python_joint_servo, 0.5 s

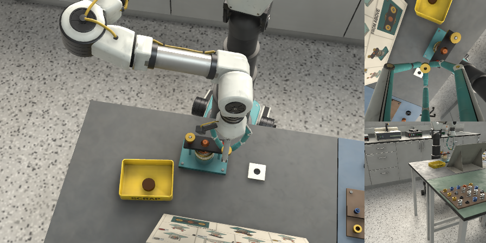R joints 85 19 -107 123 76 -77 -81, 395 64 938, 0 1 -100, -99 -13 0, 24, tips 0 -18 198, 15 10 198, -16 11 198. Torso joints 466. Base. Camera 937 137 2065, -46 -17 -87, -34 94 -1
arm.servo_j([1.488, 0.325, -1.861, 2.138, 1.318, -1.345, -1.420])
arm.gripper.move(0.024)
arm.move_thumb(0.000, -0.018, 0.198)
arm.move_index(0.015, 0.010, 0.198)
arm.move_middle(-0.016, 0.011, 0.198)
torso.move(0.466)
base.move(0.000, 0.000, 0.000)

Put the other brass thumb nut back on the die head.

arm.servo_j([1.500, 0.380, -1.923, 2.259, 1.262, -1.327, -1.669])
arm.gripper.move(0.008)
arm.move_thumb(0.000, 0.001, 0.191)
arm.move_index(-0.015, -0.006, 0.185)
arm.move_middle(0.014, -0.006, 0.184)
